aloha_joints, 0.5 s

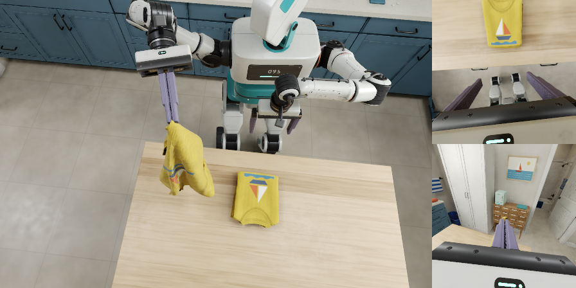R joints 0 127 46 90 -69 55 -154, 520 -322 589, 95 16 -28, 15 -99 -6, 2. L joints 118 9 -82 89 117 -101 84, 372 -20 239, 3 0 -100, -1 -100 0, 128. Torso joints 315. Base. Camera 831 -217 1155, -40 0 -92, -1 100 0
[2.067, 0.158, -1.438, 1.556, 2.038, -1.762, 1.461, 1.00, -0.004, 2.224, 0.798, 1.571, -1.201, 0.955, -2.693, 0.02, 0.315, 0.000, 0.000, 0.000]

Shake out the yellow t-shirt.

[2.120, 0.201, -1.409, 1.690, 1.948, -1.712, 1.477, 0.89, -0.001, 2.313, 0.758, 1.541, -1.123, 1.026, -2.375, 0.00, 0.315, 0.000, 0.000, 0.000]
